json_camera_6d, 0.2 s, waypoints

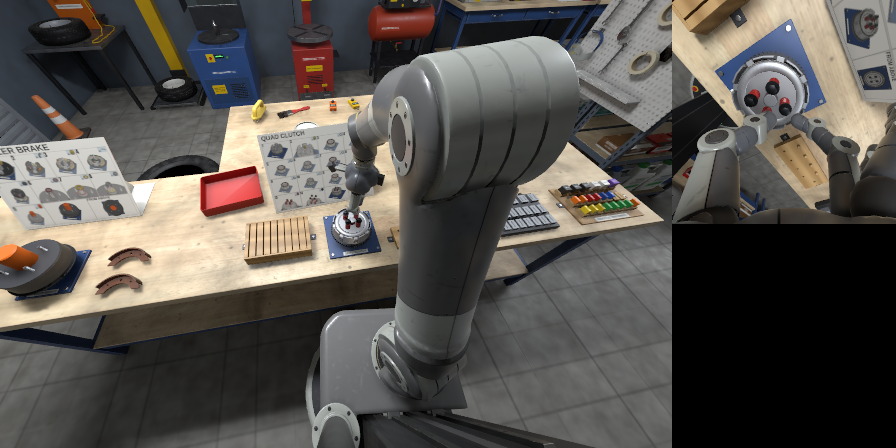R 74 -64 772, 0 58 82, 38 -75 53, 18, tips 0 -22 176, 30 124 157, 0 19 178, -30 125 157. Camera 745, 0 -58 -82
{"arm": {"position": [0.074, -0.064, 0.772], "rotation": [-0.924, -0.314, 0.218, 0.382, -0.753, 0.535], "gripper": 0.018, "thumb": [0.000, -0.022, 0.176], "index": [0.030, 0.124, 0.157], "middle": [0.000, 0.019, 0.178], "ring": [-0.030, 0.125, 0.157]}}

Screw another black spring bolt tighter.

{"arm": {"position": [0.073, -0.066, 0.773], "rotation": [-0.999, 0.034, -0.030, -0.045, -0.818, 0.574], "gripper": 0.018, "thumb": [0.000, -0.022, 0.176], "index": [0.030, 0.124, 0.157], "middle": [0.000, 0.019, 0.178], "ring": [-0.030, 0.124, 0.158]}}
